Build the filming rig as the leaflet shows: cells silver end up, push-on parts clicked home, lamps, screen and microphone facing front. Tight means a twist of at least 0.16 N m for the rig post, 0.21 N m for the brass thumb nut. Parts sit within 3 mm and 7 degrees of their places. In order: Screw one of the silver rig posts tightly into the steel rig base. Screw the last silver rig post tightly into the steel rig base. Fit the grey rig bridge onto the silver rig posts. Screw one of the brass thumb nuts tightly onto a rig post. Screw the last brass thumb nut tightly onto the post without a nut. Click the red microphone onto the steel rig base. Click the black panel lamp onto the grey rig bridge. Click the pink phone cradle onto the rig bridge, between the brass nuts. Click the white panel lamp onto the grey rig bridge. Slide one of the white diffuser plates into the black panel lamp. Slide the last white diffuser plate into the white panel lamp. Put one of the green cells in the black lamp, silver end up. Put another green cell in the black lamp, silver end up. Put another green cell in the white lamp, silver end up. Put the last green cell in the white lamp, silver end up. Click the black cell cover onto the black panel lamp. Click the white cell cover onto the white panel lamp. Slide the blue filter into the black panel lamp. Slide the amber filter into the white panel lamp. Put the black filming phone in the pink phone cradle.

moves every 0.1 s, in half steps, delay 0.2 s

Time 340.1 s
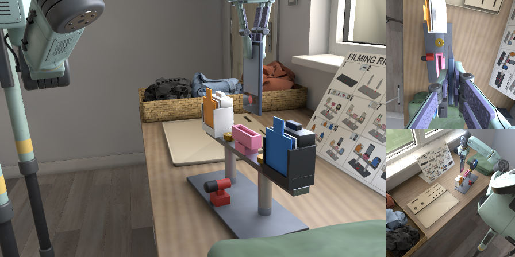C517 R531517427501600501594499535007e451490401

R492524481498498501500
hold
hold
R500498500
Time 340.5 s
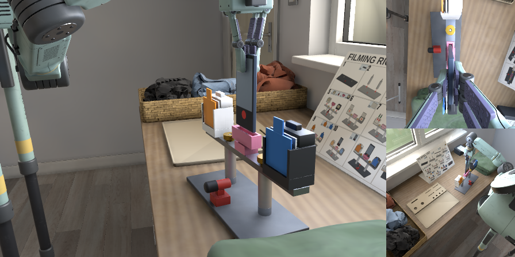C517 R529521421500600501593500536007e447493398

hold
R500502500
R500506500
R500508500
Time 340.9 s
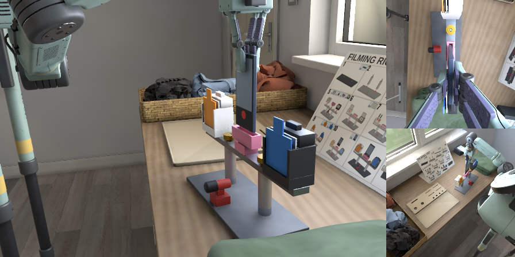C517 R529521421500600501593500536007e447493398

R500510500502500499500
R500510500
R500510500
R500510500
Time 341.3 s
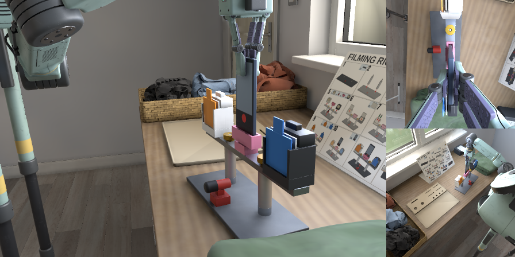C517 R529524421501600501593499536007e447494397

R499510498
R499510498
R499510498
R497510499
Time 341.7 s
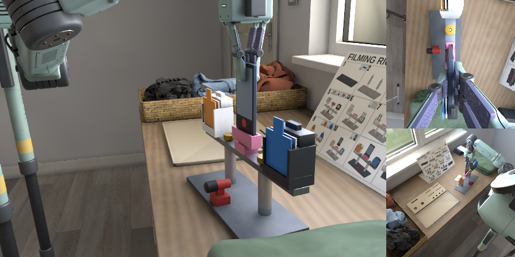C517 R529527421501600501593499536007e446496396

R497510499
R500506500
hold
hold
